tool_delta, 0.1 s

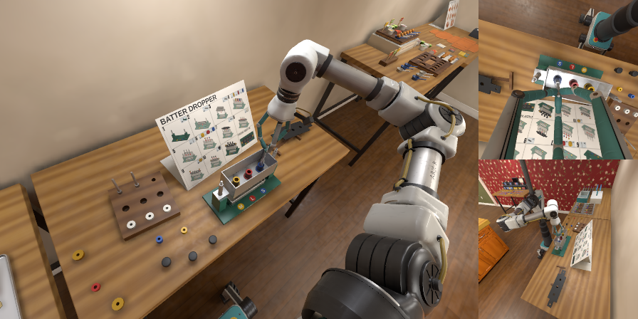R 169 535 490, -3 100 -2, -91 -3 -41, 3, tips 0 -7 198, 7 5 199, -7 4 199. Base. Camera 1627, 11 78 62, 99 -13 0

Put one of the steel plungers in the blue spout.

R501499506500500500497t500508497i486493494m512494495
